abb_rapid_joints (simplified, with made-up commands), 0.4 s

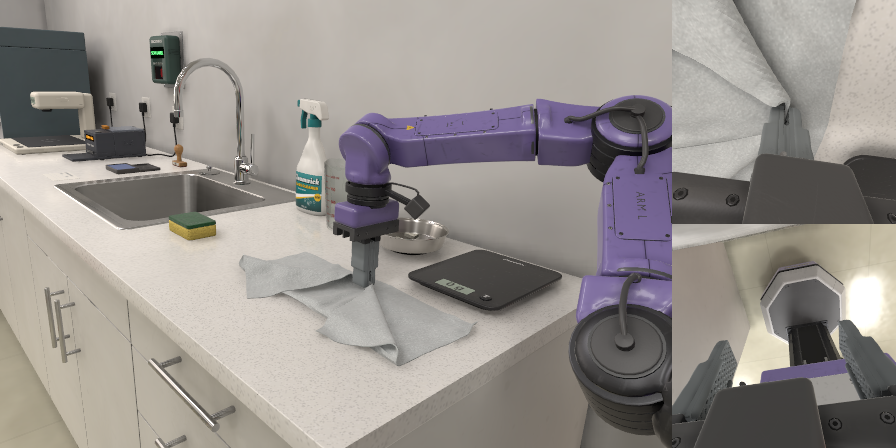R joints 132 7 95 82 84 130 -145, 353 63 1061, 0 0 -100, 0 -100 0, 94. L joints 133 15 -104 103 79 -98 -3, 112 649 931, 0 0 -100, 100 -3 0, 3. Torso joints 563. Camera -431 117 1238, 64 71 -28, 75 -66 3
T_ROB_R: MoveAbsJ [131.5,7.0,94.8,82.2,83.8,129.9,-144.8], v10, fine, tool0;
T_ROB_R: g_MoveTo 94.0;
T_ROB_L: MoveAbsJ [132.9,15.3,-104.3,103.3,79.5,-97.9,-2.7], v10, fine, tool0;
T_ROB_L: g_MoveTo 2.6;
Set_torso [563.3];

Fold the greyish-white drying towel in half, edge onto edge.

T_ROB_L: MoveAbsJ [132.9,15.4,-104.2,103.2,79.5,-97.9,-2.7], v10, fine, tool0;
T_ROB_L: g_MoveTo 28.5;
